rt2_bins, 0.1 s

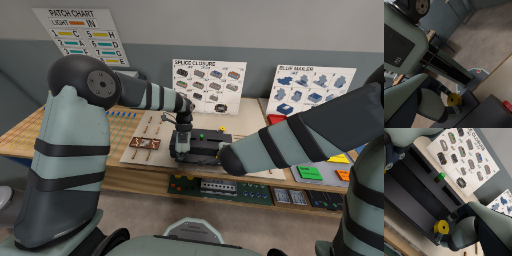R 398 -81 101, 0 0 -100, 99 -10 0, 13, tips 13 22 104, 13 57 105, 5 38 53, -9 36 47. L 398 80 101, 1 -1 -100, 100 8 1, 14, tips 13 -21 104, 12 -56 106, 6 -38 52, -9 -36 46. Base. Head 6 49. Camera 132 8 583, 65 7 -75, 10 -99 0

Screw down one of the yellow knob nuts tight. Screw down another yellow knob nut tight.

0 128 128 128 128 128 130 210 129 127 128 128 128 128 128 128 128 128 128 128 128 128 128 128 128 128 210 128 128 128 127 127 128 128 128 128 128 128 128 128 128 128 128 128
